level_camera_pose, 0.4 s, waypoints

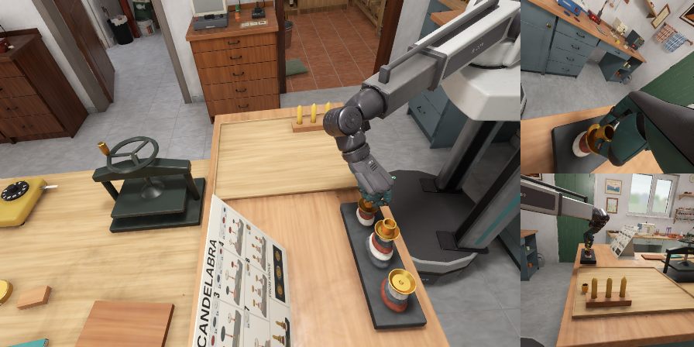R 238 610 469, 0 100 0, 67 0 -74, 20, tips 15 28 122, 24 61 122, 6 66 123, -8 29 64, -17 31 56. Base. Camera 1532, -7 72 69, 100 9 0
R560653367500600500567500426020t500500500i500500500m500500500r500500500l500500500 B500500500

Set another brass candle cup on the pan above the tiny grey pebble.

R560653367500600500566500425005t502517495i499494499m500490496r500500499l501500501
